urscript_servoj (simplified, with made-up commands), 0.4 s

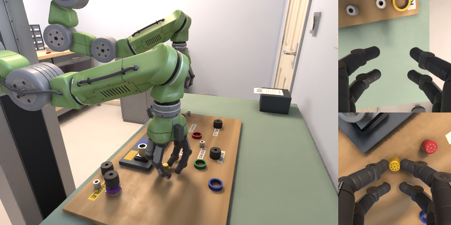R joints -11 12 41 52 131 133 88, 568 -99 33, 0 0 -100, 58 81 0, 13, tips 18 -14 147, 18 15 147, -18 14 146, -18 -14 146. L joints 21 -22 83 52 62 -151 30, 453 340 108, 0 0 -100, -98 19 0, 40, tips 18 28 147, 18 -28 147, -18 -28 146, -18 28 147. Torso joints 738. Base. Camera 729 -501 374, -33 85 -40, 94 35 -2
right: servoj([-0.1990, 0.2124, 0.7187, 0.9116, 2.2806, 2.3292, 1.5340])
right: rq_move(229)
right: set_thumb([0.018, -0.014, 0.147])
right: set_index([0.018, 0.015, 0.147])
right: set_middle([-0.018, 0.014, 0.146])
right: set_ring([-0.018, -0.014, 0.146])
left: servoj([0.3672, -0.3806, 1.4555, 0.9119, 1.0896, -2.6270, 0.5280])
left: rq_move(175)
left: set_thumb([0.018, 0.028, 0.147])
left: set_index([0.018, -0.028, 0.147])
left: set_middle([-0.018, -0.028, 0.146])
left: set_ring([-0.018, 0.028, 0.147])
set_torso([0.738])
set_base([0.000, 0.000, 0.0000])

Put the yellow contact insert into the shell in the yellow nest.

right: servoj([-0.2007, 0.2091, 0.7293, 0.9115, 2.2716, 2.3420, 1.5269])
right: rq_move(255)
right: set_thumb([0.018, -0.005, 0.143])
right: set_index([0.018, 0.002, 0.141])
right: set_middle([-0.018, 0.004, 0.142])
right: set_ring([-0.018, -0.004, 0.142])
left: set_thumb([0.018, 0.028, 0.146])
left: set_index([0.018, -0.029, 0.147])
left: set_middle([-0.018, -0.028, 0.147])
left: set_ring([-0.018, 0.027, 0.146])
